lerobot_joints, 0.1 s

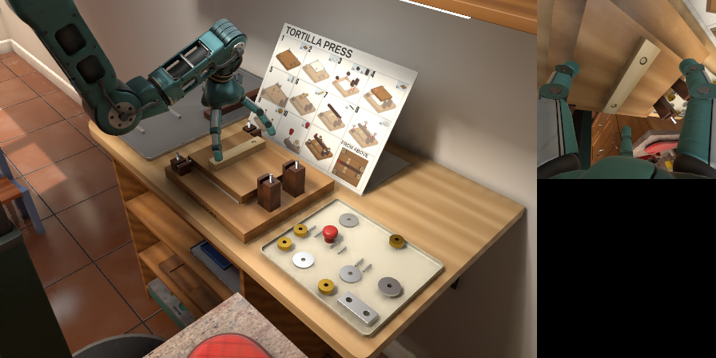R joints 10 11 102 25 -111 94, 452 -62 108, -2 -30 -95, -9 -95 30, 148, tips 0 -81 153, 76 44 151, -76 44 151. Torso joints 839. Base. Camera -171 -780 723, 57 55 -61, 69 -72 -1
{"j1.pos": 9.9, "j2.pos": 11.1, "j3.pos": 101.5, "j4.pos": 24.6, "j5.pos": -111.4, "j6.pos": 94.5, "grip.pos": 100, "thumb_x.pos": 0.0, "thumb_y.pos": -81.2, "thumb_z.pos": 153.4, "index_x.pos": 75.9, "index_y.pos": 43.8, "index_z.pos": 150.8, "middle_x.pos": -76.0, "middle_y.pos": 43.9, "middle_z.pos": 150.6, "t1.pos": 839.4, "forward.pos": 0.0, "left.pos": 0.0, "turn_left.pos": 0.0}

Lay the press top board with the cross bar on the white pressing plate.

{"j1.pos": 9.8, "j2.pos": 11.8, "j3.pos": 103.7, "j4.pos": 25.0, "j5.pos": -114.0, "j6.pos": 95.9, "grip.pos": 100, "thumb_x.pos": 0.0, "thumb_y.pos": -83.9, "thumb_z.pos": 152.2, "index_x.pos": 76.0, "index_y.pos": 43.9, "index_z.pos": 150.4, "middle_x.pos": -75.6, "middle_y.pos": 43.8, "middle_z.pos": 150.7, "t1.pos": 839.4, "forward.pos": 0.0, "left.pos": 0.0, "turn_left.pos": 0.0}
